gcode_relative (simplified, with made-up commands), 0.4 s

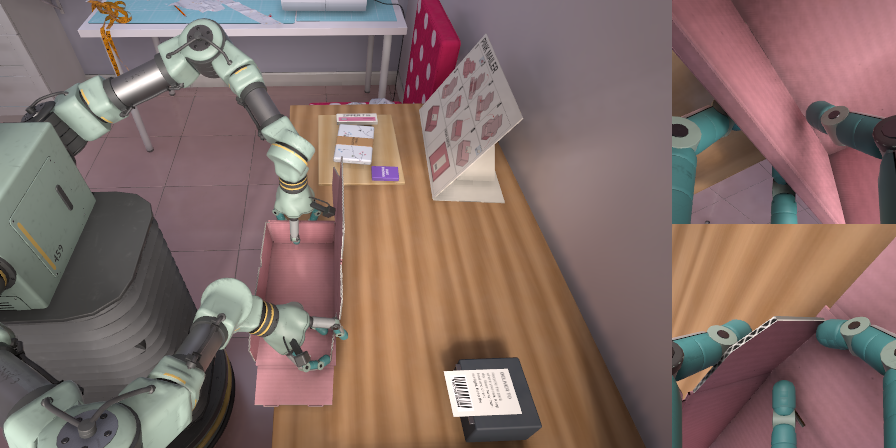R 598 -170 819, 71 5 -70, -70 0 -71, 50, tips 0 -33 147, 29 17 146, -29 17 146. L 535 113 824, -1 0 -100, -6 -100 0, 35, tips 0 26 146, 21 -13 147, -22 -13 146. Base. Camera 581 -545 1586, 5 66 -75, 100 -6 1

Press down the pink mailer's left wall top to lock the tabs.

T1 G91 G1 X0.0 Y0.0 Z0.0 A0.0 B0.0 C0.0 S60.2
T1 M100 (middle) 1.0 0.3 0.4
T2 G91 G1 X-0.3 Y-5.2 Z51.3 A0.0 B-0.1 C0.2 S36.3
